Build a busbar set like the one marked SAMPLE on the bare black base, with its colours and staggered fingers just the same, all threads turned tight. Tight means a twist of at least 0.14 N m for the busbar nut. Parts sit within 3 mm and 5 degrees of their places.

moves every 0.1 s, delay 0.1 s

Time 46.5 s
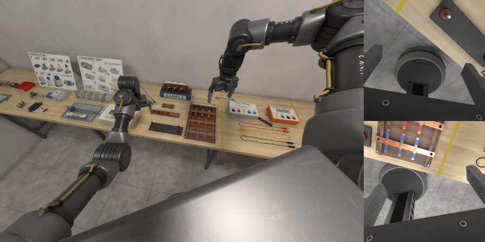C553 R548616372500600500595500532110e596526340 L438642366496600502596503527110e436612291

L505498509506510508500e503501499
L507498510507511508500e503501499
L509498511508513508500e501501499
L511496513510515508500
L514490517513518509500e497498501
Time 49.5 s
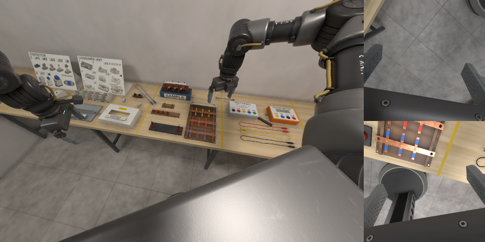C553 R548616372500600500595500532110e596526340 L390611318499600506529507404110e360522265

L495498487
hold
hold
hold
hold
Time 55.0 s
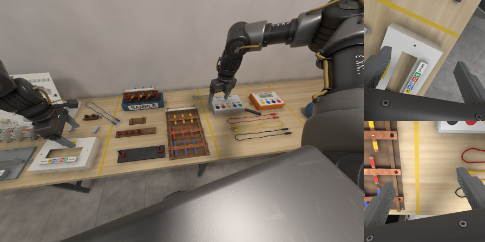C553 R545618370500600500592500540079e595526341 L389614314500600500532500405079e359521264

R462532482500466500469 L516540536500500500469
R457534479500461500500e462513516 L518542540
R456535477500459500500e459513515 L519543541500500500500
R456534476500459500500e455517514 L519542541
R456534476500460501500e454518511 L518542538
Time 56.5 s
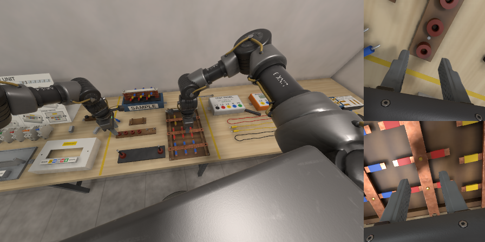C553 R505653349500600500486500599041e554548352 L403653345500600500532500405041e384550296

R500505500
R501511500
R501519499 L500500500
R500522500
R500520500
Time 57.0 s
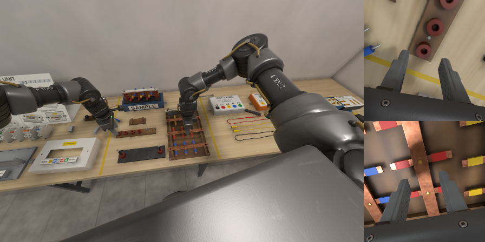C553 R505658349500600500486500599041e554551352 L403652345500600500532500405041e384550296

R500513500
R500506499
R500502499
hold
R500500501500500500460
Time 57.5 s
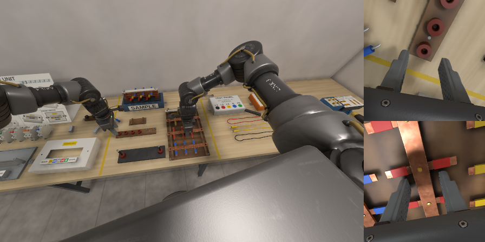C553 R505663349500600500486500599041e553556352 L403653345500600500532500405041e384550296

hold
hold
hold
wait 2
R500498499
R499493499
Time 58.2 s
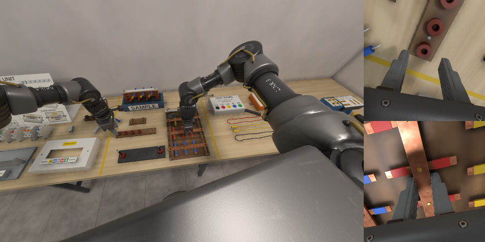C553 R505663349500600500486500599020e553556352 L403653345500600500532500405041e384550296

R497485498
R490474494e496479500
R482464488e487473498
R471459483e477471496
R463459479e470472494
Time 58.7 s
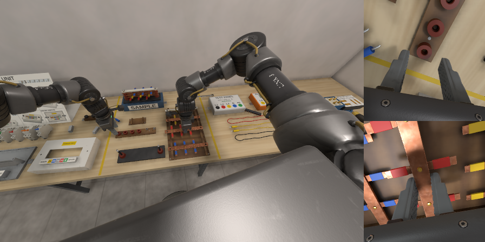C553 R501653347500600500486500599020e551548352 L403652345500600500532500405041e383550296

R458468476e463479492
R456476475e461486491
R457487475500501500500e458494489
R457494475e458500488
R457499475e457504486
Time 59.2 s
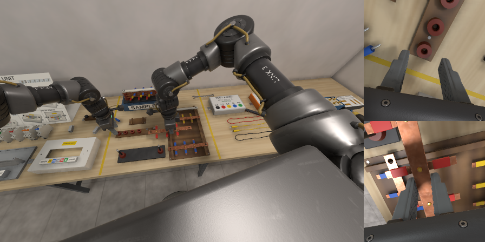C553 R482639336501600500486500599020e533540348 L403652345500600500532500405041e384550296

R457500474e458504484
R457500474e459504482
R457499474e460503480
R458499476e461503478
R461499477e463505477
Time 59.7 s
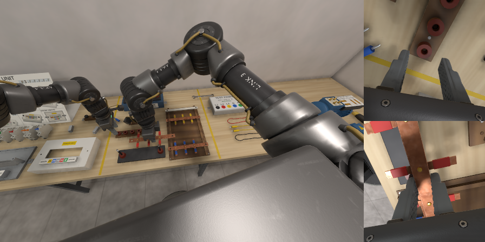C553 R461639323501600500487500599020e512541339 L403652345500600500532500405041e384550296

R467499481e471503480
R475499485
R485499491
R493499496
hold
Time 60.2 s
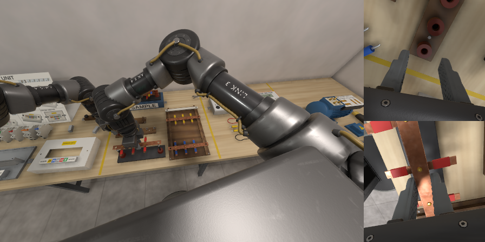C553 R446639315501600500487500599020e498542330 L403651345500600500532500405041e384549296

hold
hold
R500499499
hold
hold
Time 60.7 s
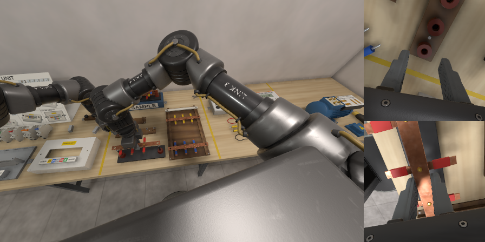C553 R445639314500600500487500599020e498543330 L403651345500600500532500405041e384549296

R501504500
R501509500
R501512500500501500500
R500513500
R500516500
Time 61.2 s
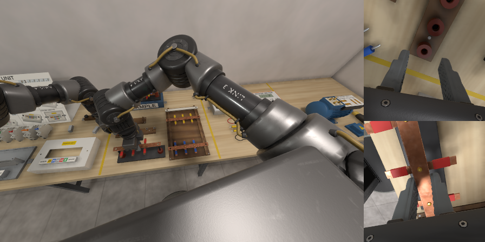C553 R445642314500600500488500599020e498545330 L403651345500600500532500405041e384549296

R500520500
R500523500
R500525500
R500523500
R501519500
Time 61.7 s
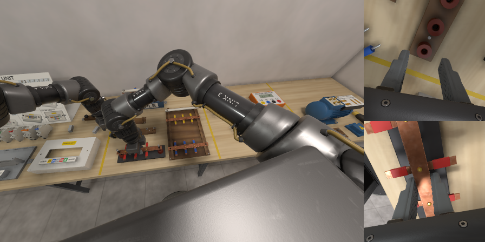C553 R445653315501600500488500599020e496553329 L403651345500600500532500405041e384549296

R500512499
R500506499
hold
hold
hold
R500500500500500500519 L500505500
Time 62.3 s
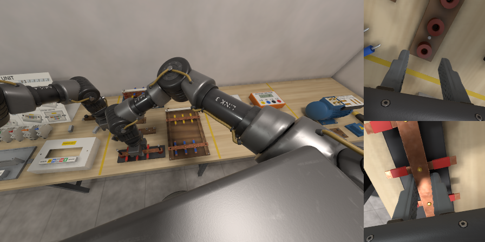C553 R445658314500600500488500599020e496558329 L403651345500600500532500405041e384549296

L501512500
L501519500e504512504
R501498500 L500522500e505513504
R502492502 L500519500
R505486504 L500514500500500500460
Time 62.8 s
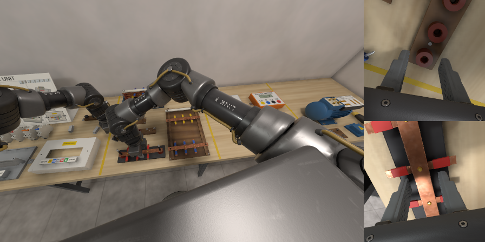C553 R445659314500600500488500599039e496558329 L403660345500600500532500405041e385554297

R511483511e513483511 L501506500500500500460e502506501
R520486519e521484516 L500502500500500500460e501502500
R530491531e530486523 L500499500500500500473
R538497537
R542499542500499500500
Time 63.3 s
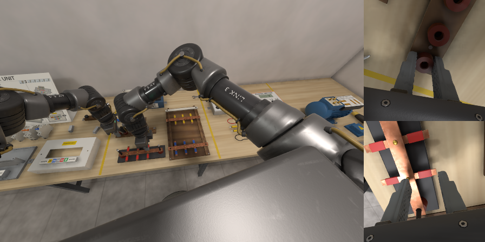C553 R454652324500600500488500599039e503551335 L403662345500600500532499405022e386557298

R543500542
R543500543
R544500542e543493518
R543500543e539491514 L501493499
R543500542 L502486497
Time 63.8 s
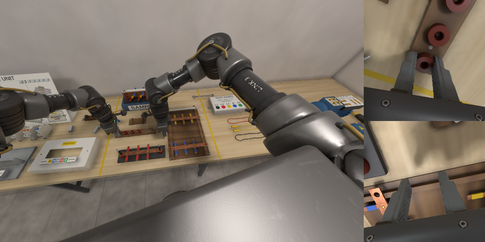C553 R475652345500600500487500599039e524549346 L403662345500600499532499405022e386556297

R543500543 L505474490
R543499542 L509466480
R542499542 L514459470
R540499539 L518458461500500500500
R533500532e527505504 L520461456e483468482
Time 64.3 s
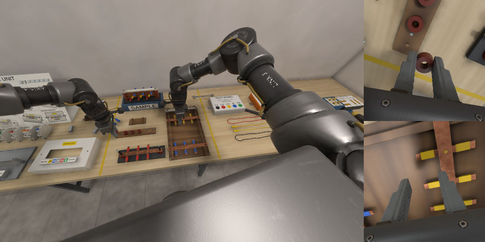C553 R496652365500600500487500599039e543547351 L407647336500600500532500405022e380547293

R525500524e520506502 L520465454e486471483
R514500514 L520475456e490479487
R506499507 L519484459e493488491
R501500502 L515494467e496493495
L510498476e499499498
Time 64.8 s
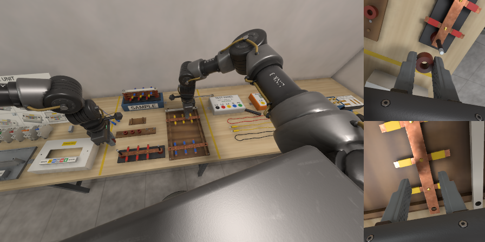C553 R505652374500600500487500599039e551548352 L417634316500600501532501405022e373535286

R500500500 L506500487e499500499
hold
hold
hold
hold
L500505499
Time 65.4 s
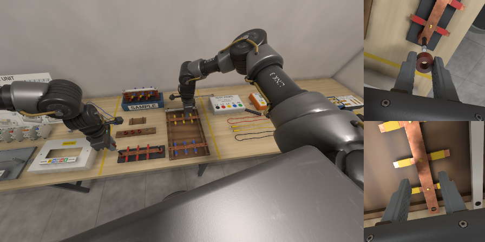C553 R505652374500600500487500599039e552548352 L419634311500600500532500405022e373534285

L500510499
L500516500
L499519501
L499519500
L500517499
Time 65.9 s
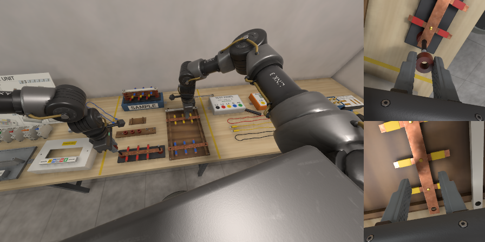C553 R505652374500600500487500599039e551548352 L419639311500600500532500405022e373538286

L501519500
L501524500
L500526500
L499525500
L500519500e502511503
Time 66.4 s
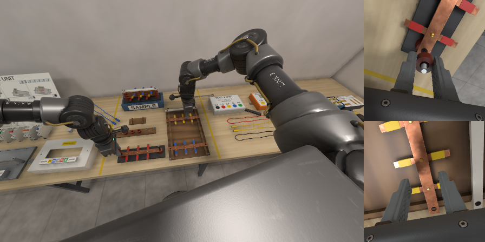C553 R505652374500600500487500599039e551548352 L419650311500600500532500405022e373547288

L500513499
hold
hold
L500500500
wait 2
L500499500500500500519
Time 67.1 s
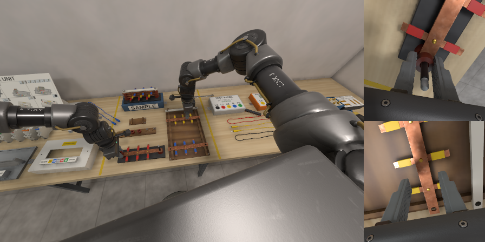C553 R505653374500600500487500599039e551549352 L419656311500600500532500405022e374551289

hold
hold
hold
hold
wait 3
L500496500
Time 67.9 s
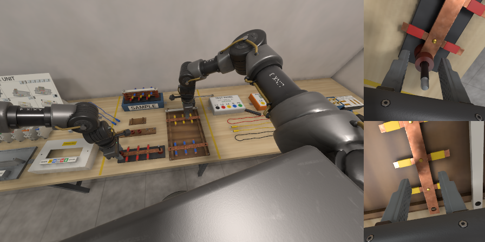C553 R505653374500600500487500599039e551549352 L419656311500600500532500405041e374551289

L500489500
L501478500
L501466500
L501462505
L501468513
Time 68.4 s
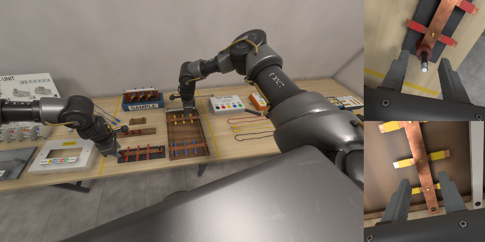C553 R505653374500600500487500599039e551549352 L419646311500600500532500405041e373546288

L502483525
L504500539e519500515
L506514548e527510522
L506521554e532517525
L506522553e533519524
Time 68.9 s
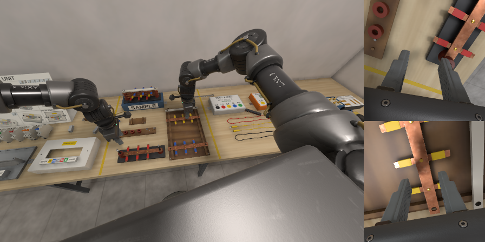C553 R505652374500600500487500599039e552548352 L421643328500600499532499405041e380541292

L505522548e534519522
L504518538
L503512526
L502507514
hold
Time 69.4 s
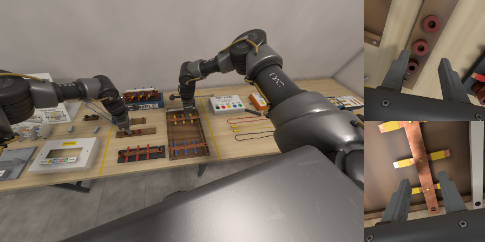C553 R505653374500600500487500599039e551548352 L423652347500600499532499405041e394550302

hold
hold
hold
L500505500
L500512501
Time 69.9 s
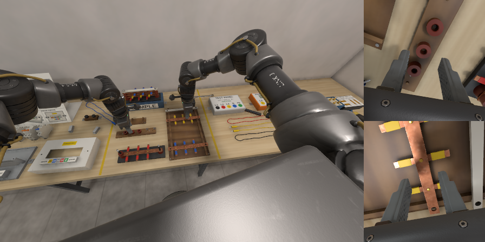C553 R505652374500600500487500599039e551548352 L423652348500600500532500405041e396550302

L499519500
L500522500
L500519500
L501514499
L500506500
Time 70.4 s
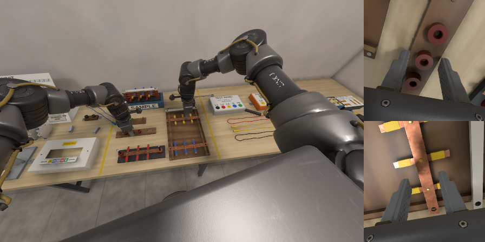C553 R505652374500600500487500599039e552548352 L423661348500600500532500405041e397557303

hold
hold
L499500500500500500460
hold
hold
hold
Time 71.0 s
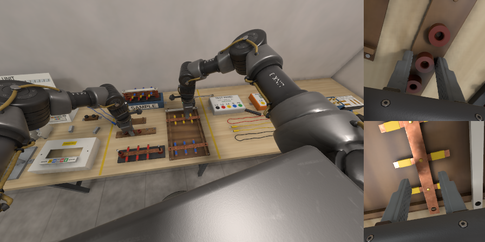C553 R505652374500600500487500599039e551548352 L423662348500600500532500405025e397558303

L501499499
L501493499
L503486498
L510474494
L519465488
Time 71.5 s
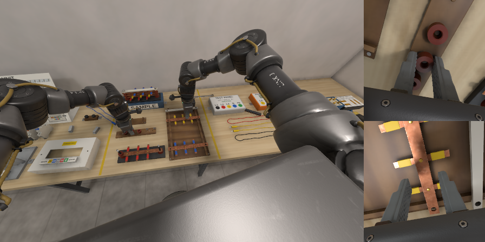C553 R505652374500600500487500599039e551548352 L423660347500600500532500405022e397556303

L528459481e498469498
L535459476e503469499
L540461473e507471500
L542466473e512476502
L542476473e515484504
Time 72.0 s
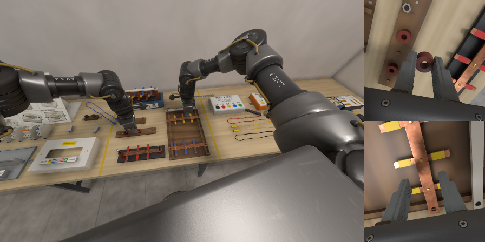C553 R505652374500600500487500599039e551548352 L437641338500600501532500405022e397542302

L542485472e519491506
L542493472e524497508
L542498472e527501509
L538500475e525501508
L534500477
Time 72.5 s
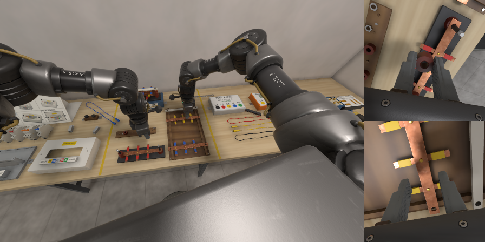C553 R505652374500600500487500599039e551548352 L458633325500600500532500405022e407538305

L525500484
L515500489
L506500495
hold
hold
